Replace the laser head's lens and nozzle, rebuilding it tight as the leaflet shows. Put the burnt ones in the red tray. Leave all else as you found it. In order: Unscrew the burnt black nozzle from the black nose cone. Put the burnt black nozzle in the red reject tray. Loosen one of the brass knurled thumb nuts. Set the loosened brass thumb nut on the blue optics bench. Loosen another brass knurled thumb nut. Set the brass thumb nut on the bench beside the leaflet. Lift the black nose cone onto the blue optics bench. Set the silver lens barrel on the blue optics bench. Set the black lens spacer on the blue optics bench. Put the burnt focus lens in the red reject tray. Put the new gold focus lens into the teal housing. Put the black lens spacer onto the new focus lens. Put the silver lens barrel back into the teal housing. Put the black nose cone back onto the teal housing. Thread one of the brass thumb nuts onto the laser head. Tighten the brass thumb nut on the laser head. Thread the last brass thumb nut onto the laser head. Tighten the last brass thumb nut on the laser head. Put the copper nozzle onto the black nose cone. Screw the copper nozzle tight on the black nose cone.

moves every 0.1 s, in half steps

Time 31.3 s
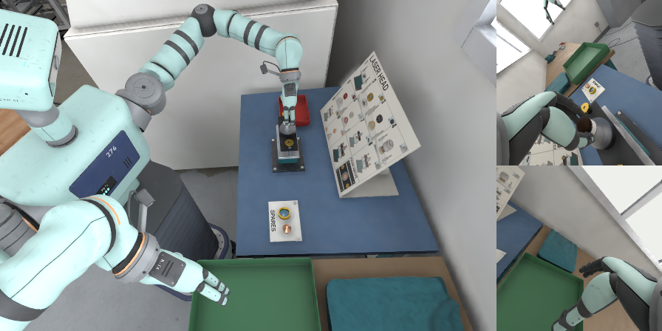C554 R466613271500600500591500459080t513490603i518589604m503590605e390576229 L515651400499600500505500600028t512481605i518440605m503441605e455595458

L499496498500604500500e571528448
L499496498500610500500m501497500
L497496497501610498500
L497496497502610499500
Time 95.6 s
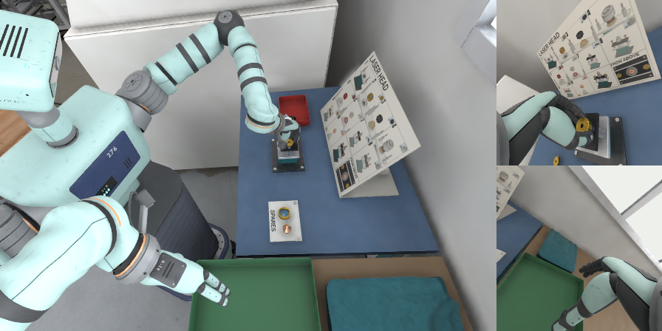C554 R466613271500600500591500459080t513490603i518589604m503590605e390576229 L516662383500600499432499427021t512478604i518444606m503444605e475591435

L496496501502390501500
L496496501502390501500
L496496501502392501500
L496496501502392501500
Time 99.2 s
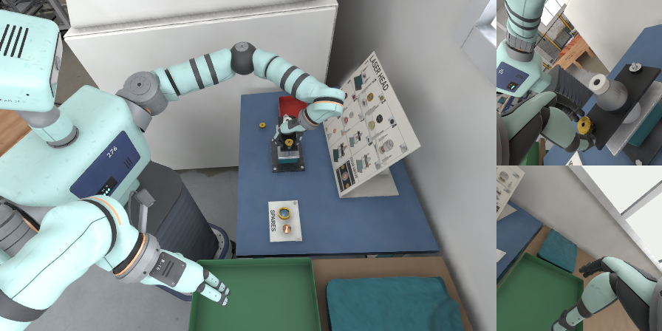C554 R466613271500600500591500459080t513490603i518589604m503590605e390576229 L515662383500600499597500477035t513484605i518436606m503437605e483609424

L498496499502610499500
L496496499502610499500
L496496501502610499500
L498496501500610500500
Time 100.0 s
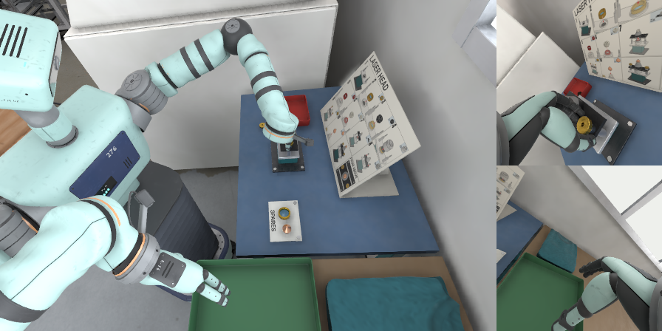C554 R466613271500600500591500459080t513490603i518589604m503590605e390576229 L515662383499600500467500406035t513484605i518436606m503437605e481592423

L498496499500608500500
L498496499498608499500
L498498501498606499500
L498498501498606499500
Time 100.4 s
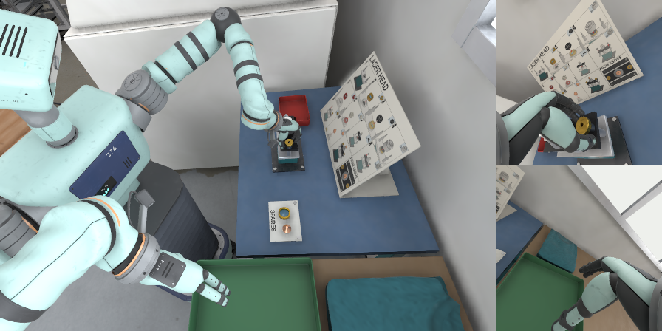C554 R466613271500600500591500459080t513490603i518589604m503590605e390576229 L515662383499600501408500461035t513484605i518436606m503437605e473590438

L498496501498608501500
L498496501498608501500
L499496502496582499500
L499496502496538499500
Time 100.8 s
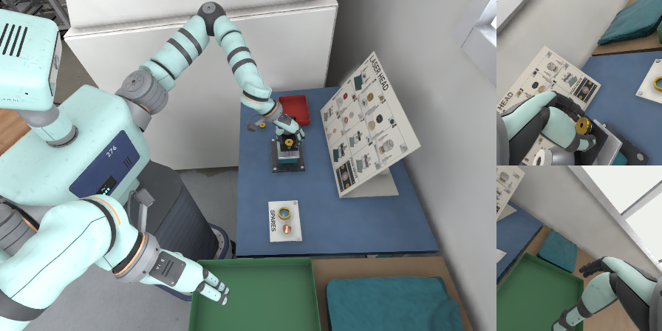C554 R466613271500600500591500459080t513490603i518589604m503590605e390576229 L515661383500600501404500528035t513484605i518436606m503437605e461591452

hold
hold
L500496500
Lt500494500i500507500m501505500
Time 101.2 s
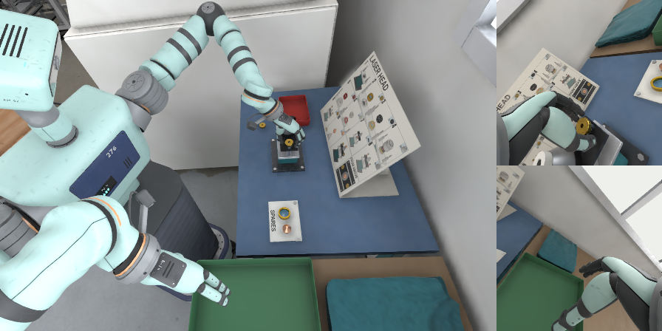C554 R466613271500600500591500459080t513490603i518589604m503590605e390576229 L515661383500600500404500529035t513484605i518437606m503437605e461591453

hold
L498496501500498500500t500494500i500508500m500505500
Lt500495500i500508499m500505500
L498498499500498500500t500501500i500503499m500505500
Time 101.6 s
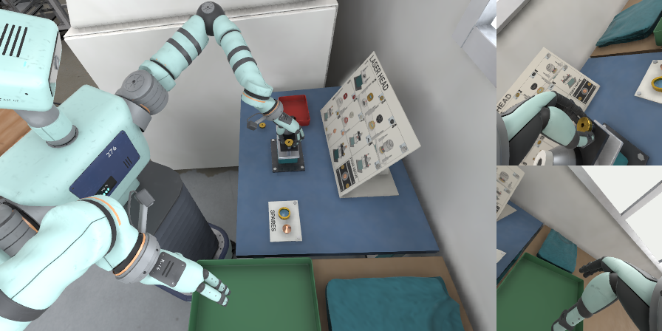C554 R466613271500600500591500459080t513490603i518589604m503590605e390576229 L515661383500600500404500528023t513479605i518444606m503443606e461591453

L498498499t500501500m500506500
L498496499500496500500t500494499i499506499m500501500
L496496501500490500500t501486497i499510498m500501499
L496498501500472500500t502482495i499512497m500503498
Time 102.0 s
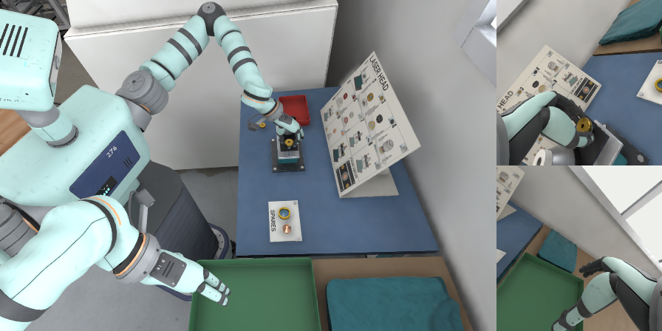C554 R466613271500600500591500459080t513490603i518589604m503590605e390576229 L515661383499600500402500521022t512479605i518444606m503444606e461591452

L498498499500448500500
L498498499502424501500t502485496m500505498
L498496499502404501500t502484496i499513496
L498496499502394499500t502483495i499514495e560496421
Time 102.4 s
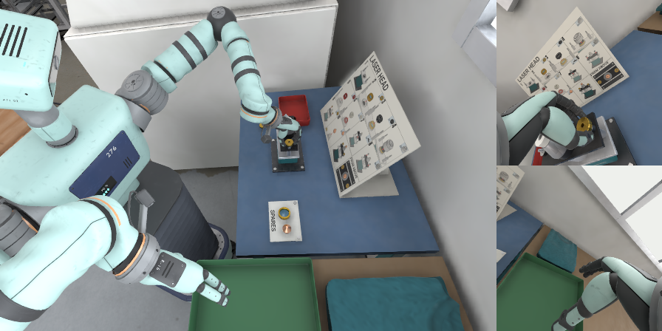C554 R466613271500600500591500459080t513490603i518589604m503590605e390576229 L516661383499600500408499461021t513478605i518445606m503444605e469592443

L498498499502392499500
L498496499502390501500i499513496
L498496501502390501500
L496496501502390499500
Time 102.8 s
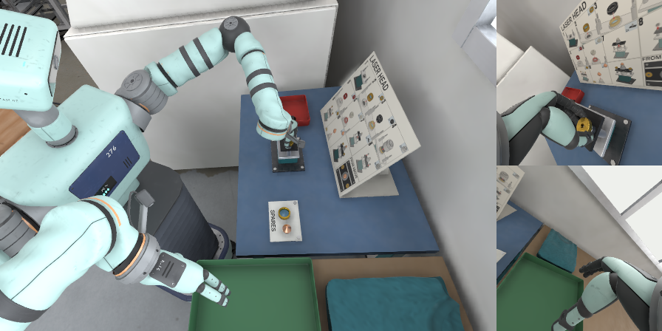C554 R466613271500600500591500459080t513490603i518589604m503590605e390576229 L516661384500600500467500406021t512478605i519445606m503445605e479592427

L496496499502390501500
L498496499500390500500
L496496499500392500500
L496496501500392500500
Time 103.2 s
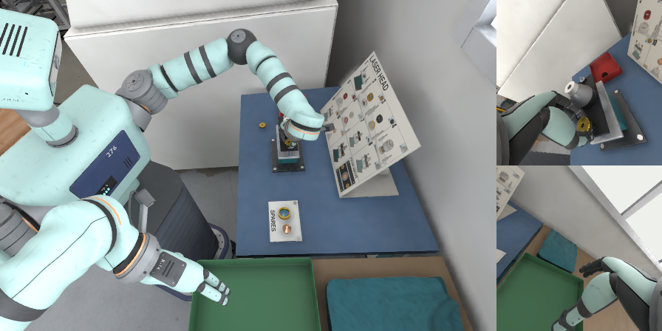C554 R466613271500600500591500459080t513490603i518589604m503590605e390576229 L516661384499600500539500408021t512478604i519445606m503444605e484596418

L496498499500392500500
L496498499500392500500
L496496499500392500500
L496496499502392501500
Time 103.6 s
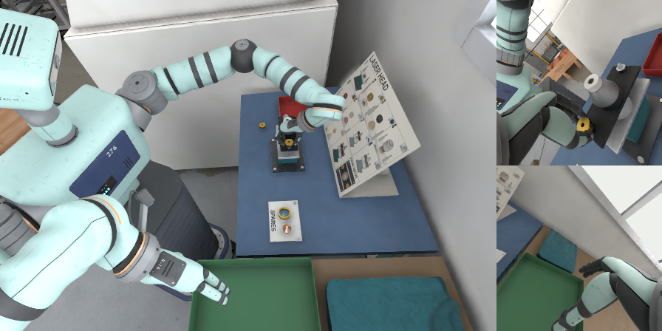C554 R466613271500600500591500459080t513490603i518589604m503590605e390576229 L515661384499600500597500477021t513478604i519445606m503445605e484605421

L496498499502392501500e485566550
L496498499501392498500
L496498499501392498500
L496498499500392500500
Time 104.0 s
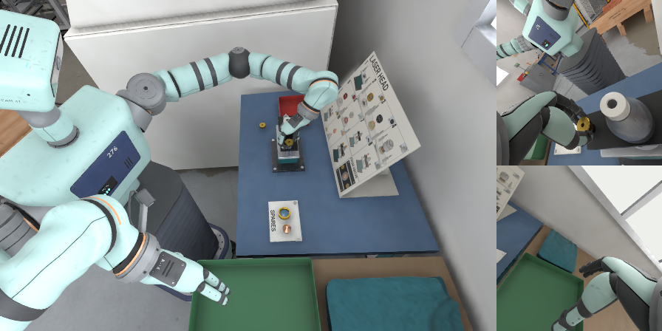C554 R466613271500600500591500459080t513490603i518589604m503590605e390576229 L515661384500600501583500556021t513478605i519445606m503445605e479619434

L496498499500392500500
L496498499501390498500e445550566
L496496499499390498500
L499496498498416499500
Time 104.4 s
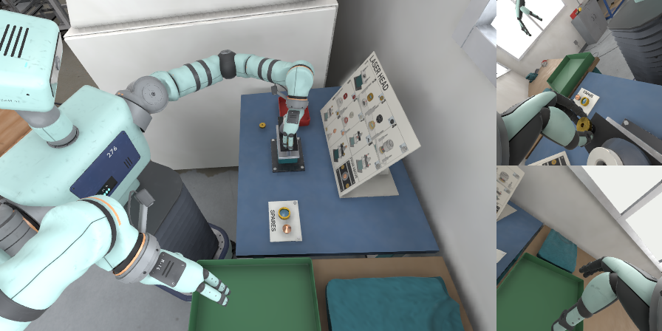C554 R466613271500600500591500459080t513490603i518589604m503590605e390576229 L515661384499600500516500599021t512478604i519445606m503444605e467629449

L499496498498460499500
hold
hold
hold
Lt502491498i499507498m500502499
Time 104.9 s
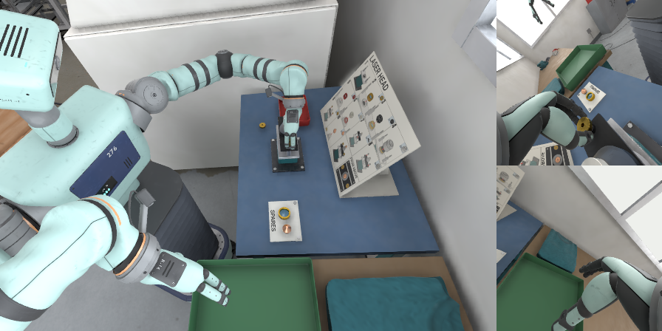C554 R466613271500600500591500459080t513490603i518589604m503590605e390576229 L515661384499600500506500600021t512478604i519445606m503445605e464630452

L496496499501502498500t499500500i500501500m500499500
L496496499501506498500t500501500i500499500
L498498499500514500500t500501500i500498500m500498500
L498498499500540500500t500502500i500498500m500498500
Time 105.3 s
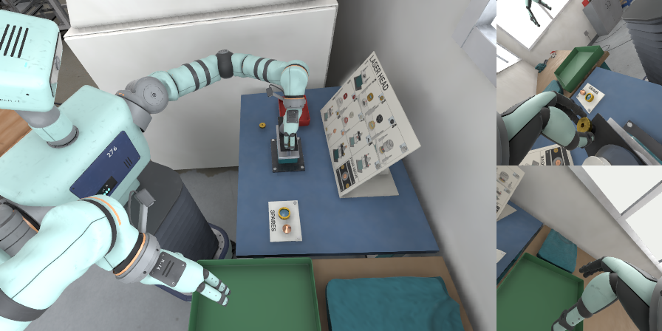C554 R466613271500600500591500459080t513490603i518589604m503590605e390576229 L515661384500600500512500599025t512480605i519443606m503443605e465629451

L496498499500570500500t500502500i500497500m500497500
L497496497500590500500t500505500i499493499m500494500
L499496498501602498500i499495499m500495500
L499496498501608498500t500502500
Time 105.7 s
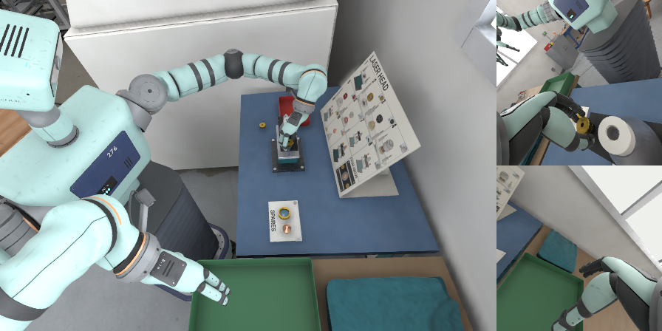C554 R466613271500600500591500459080t513490603i518589604m503590605e390576229 L515662383500600499569501572034t512484605i519437605m503438605e475623440

L496494499502610501500
L496494499502610499500i499500500
L496494499501610498500m501500500
L496494499502610499500
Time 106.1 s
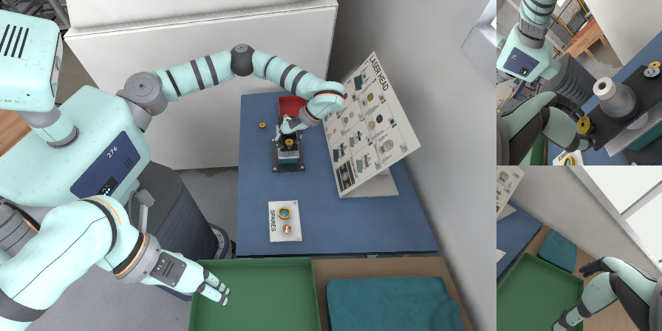C554 R466613271500600500591500459080t513490603i518589604m503590605e390576229 L515661383500600499600500497035t512484605i518437605m503437605e483610425

L498496499502610499500
L498496501502610499500
L496496501502610499500
L496496501500610500500
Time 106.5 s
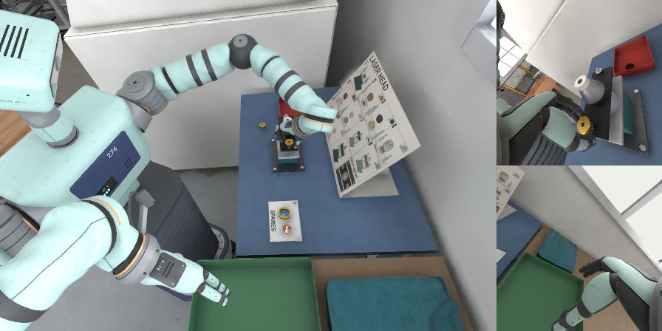C554 R466613271500600500591500459080t513490603i518589604m503590605e390576229 L515661383500600500565500424035t512484605i517437605m504437605e484599418

L498496501500610500500e492472506
L498498499501608498500
L498498499501608498500
L498496499500608500500
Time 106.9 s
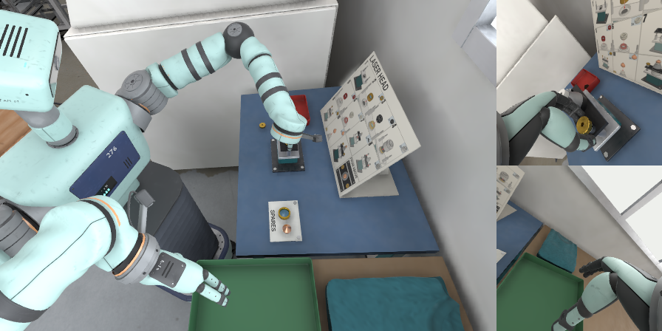C554 R466613271500600500591500459080t513490603i518589604m503590605e390576229 L515661383500600500487500401035t512484605i517437605m504437605e481592422

L498496501500608500500
L498498501500608500500
L498498499500608500500
L498496501498606499500
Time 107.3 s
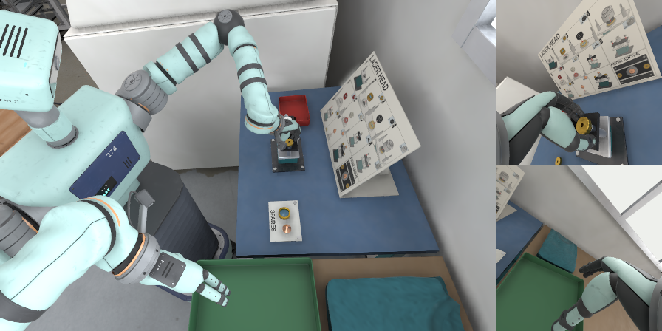C554 R466613271500600500591500459080t513490603i518589604m503590605e390576229 L515661383500600501418500443035t512484605i517437605m504437605e474590436

L498496501498606501500
L498498501498608501500
L499496502498600499500
L499494502496562499500
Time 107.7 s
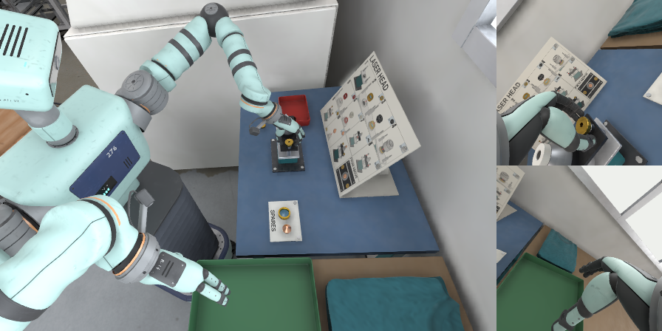C554 R466613271500600500591500459080t513490603i518589604m503590605e390576229 L515661383500600502402500520035t512484605i517437605m504437605e462591451

hold
hold
hold
hold
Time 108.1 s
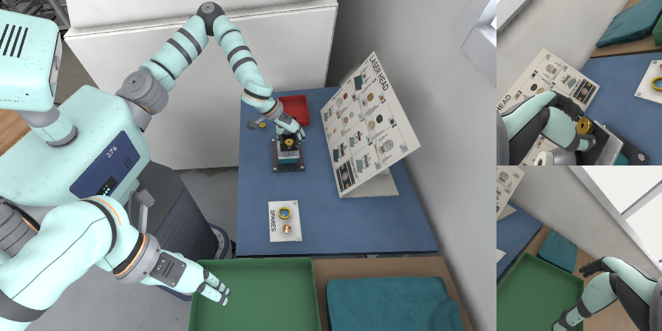C554 R466613271500600500591500459080t513490603i518589604m503590605e390576229 L515661383500600500404500529035t512484605i517437605m504437605e460592453

L498496501500500500500
L498498501
hold
hold
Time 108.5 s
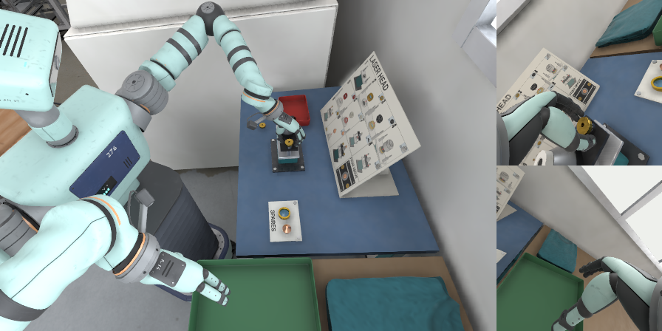C554 R466613271500600500591500459080t513490603i518589604m503590605e390576229 L515661384500600500404500529035t512484605i517437605m504437605e460592453

hold
Lt500494500i500505500m500505500
hold
L496496499500498500500t500494500i500505500m500505500
Lt500495500i500505500m500505500
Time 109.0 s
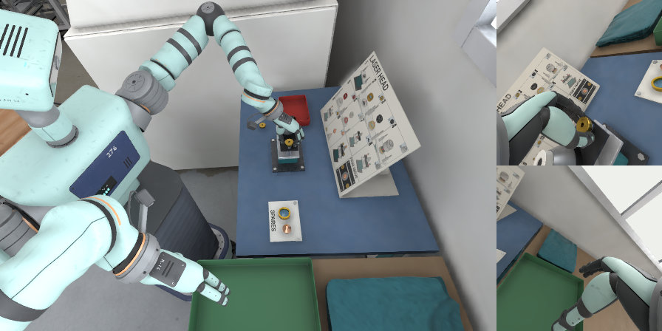C554 R466613271500600500591500459080t513490603i518589604m503590605e390576229 L515661383500600500404500528025t512479605i517442605m504442605e460592453

L498496499500498500500t500500499i500505500m500505500
L498498499500496500500t500499500i500501500m499500500
L498498499500492500500t501492498i500504499m500501499
L498496501500484500500t502485497i500507498m500503499
